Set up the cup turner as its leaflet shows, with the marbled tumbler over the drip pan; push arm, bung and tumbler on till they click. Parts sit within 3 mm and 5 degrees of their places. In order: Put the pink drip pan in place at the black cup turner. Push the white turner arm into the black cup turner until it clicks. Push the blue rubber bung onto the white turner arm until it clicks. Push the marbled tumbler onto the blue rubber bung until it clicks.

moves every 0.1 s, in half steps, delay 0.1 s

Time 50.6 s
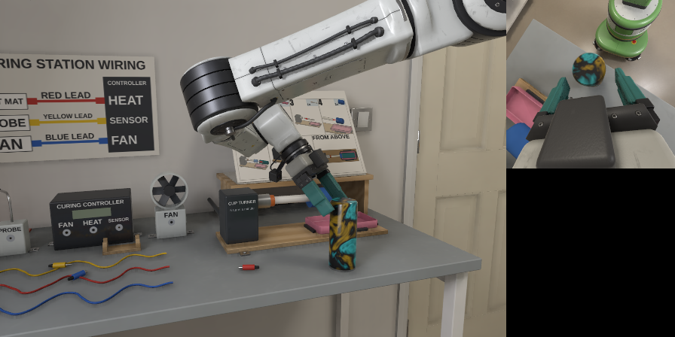C509 R543559450556576468450500414086e486499391

R517546490e509526495
R514532493e506518496
R510522493e504512495
R506510496
hold
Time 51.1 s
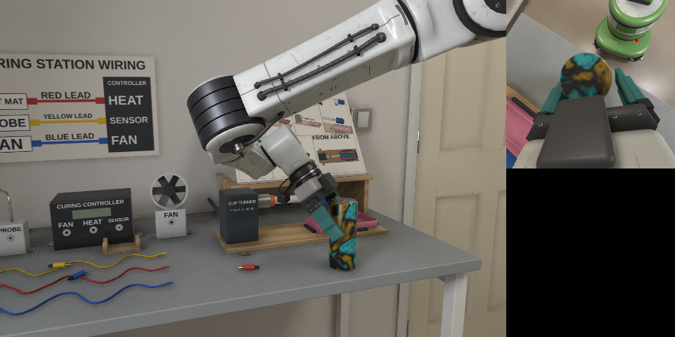C509 R548570447556577468450500414086e489505391

hold
hold
R500500500500500500460
R500500500500500500460
R500500500500500500460
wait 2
R500498500500500500460
R501498498500500500460
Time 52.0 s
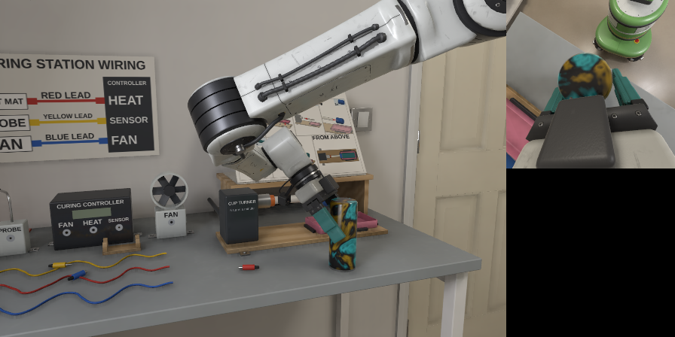C509 R548571447556577468450500414068e489505391

R501500498500500500460
R500500500500500500490
R500500500500500500490
R502492501502500501490
R502480501501498503500
R509464510502496510500
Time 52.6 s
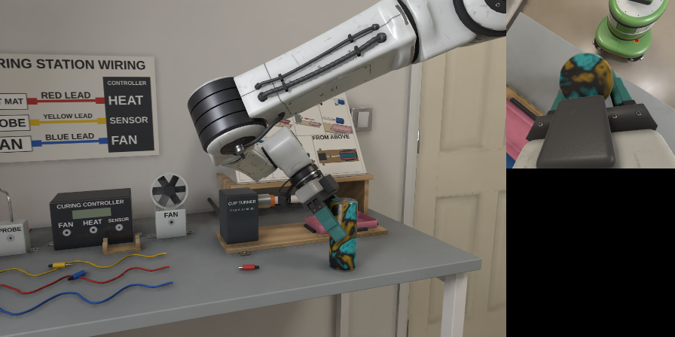C509 R548570447555577468450500414060e489505390

R521448527504492521500
R537446549503486537500e488442571
R552458569505480548500e501432616
R562470582508476556500e523432650
R565472586508476561500e547430670
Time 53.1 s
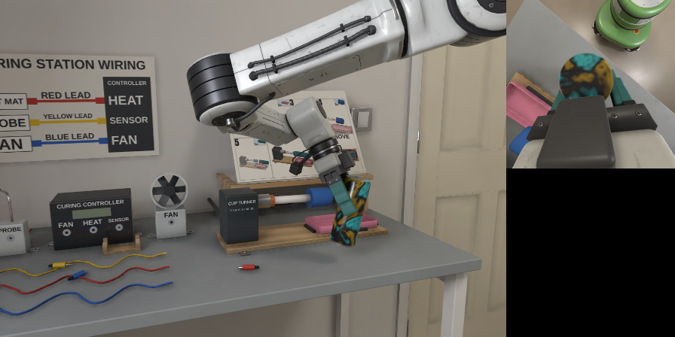C509 R557559459533591476462489408060e488490413

R565470586508476561500e574426678
R563470585509476559500e602430673
R558478585509474559500
R551486586509474559500
R539500590509476559500
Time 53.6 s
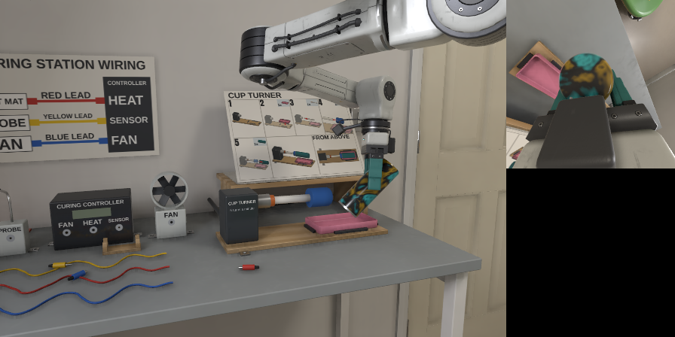C509 R573552481484597484492483402060e515474456

R527514591508476561500
R517526589507476558500
R508536585507478553500e651524554
R498540578506480551500
R481542566506484546500
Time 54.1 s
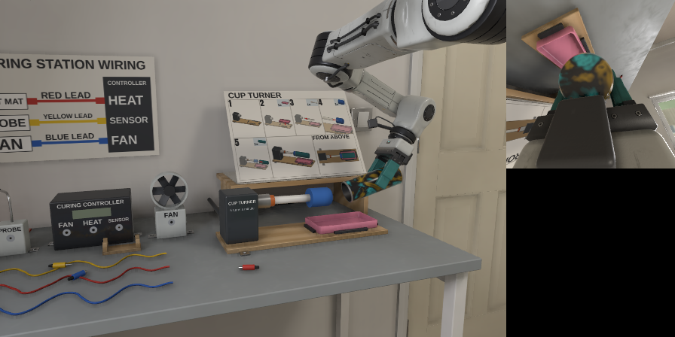C509 R578557503444581482518491402060e548476472

R468540547505486537500
R462528522504492521500
R466516502
R477506497
R491504496
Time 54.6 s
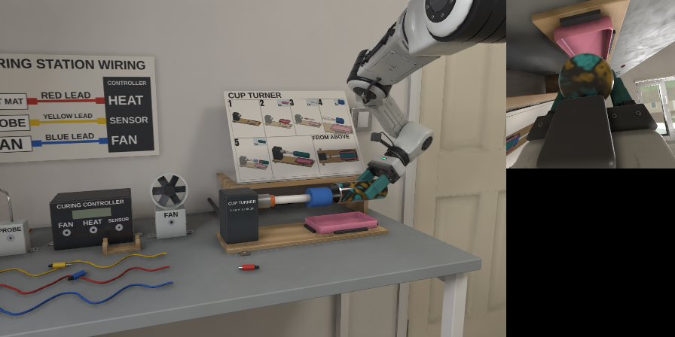C509 R571565513427564478529501404060e565485474

hold
hold
hold
hold
R499500497499500502500
R495504496499498502500
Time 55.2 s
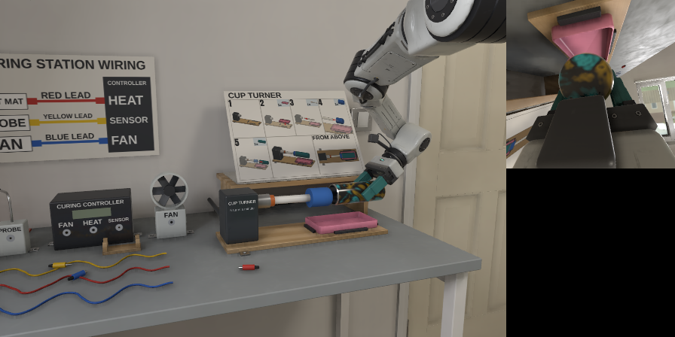C509 R571566512427564478529500404060e565486474

R494506495499498502500
R491504496
R490500498
R488498497
R488498497
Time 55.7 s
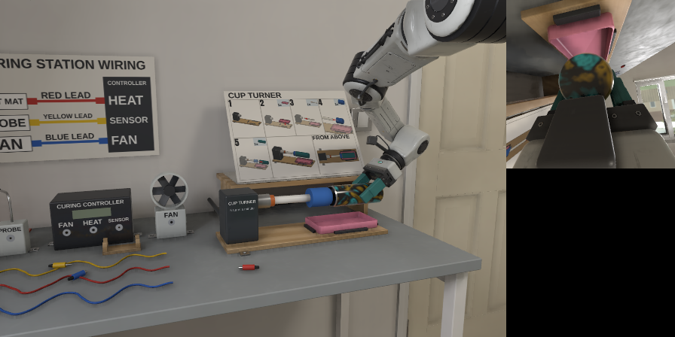C509 R569567511426563477530500405060e564486474

R489498495
R491498496
R488500497
R488500497499500502500
R489500495
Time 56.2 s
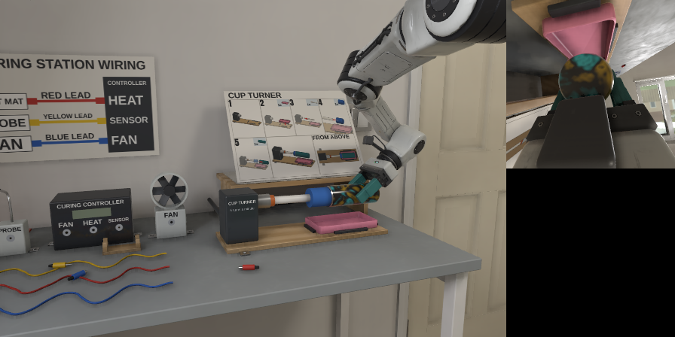C509 R566567511426563477530500405060e561486473

R491500496499500502500
R488500497499500502500
R488500497e497494501
R489500495499500502500
R491500496
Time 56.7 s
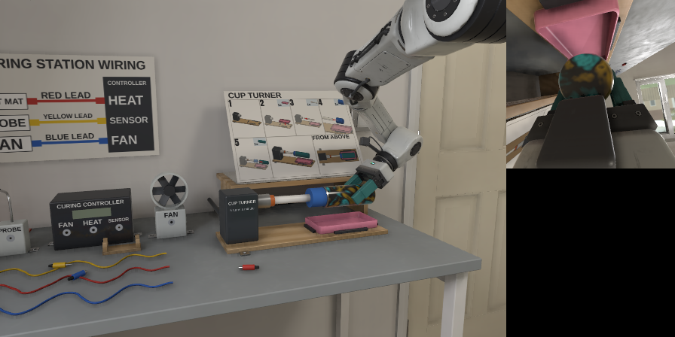C509 R563567510425562476530500405060e559486473

R491500496
R488498497
R488498497
R488498497
R489498495
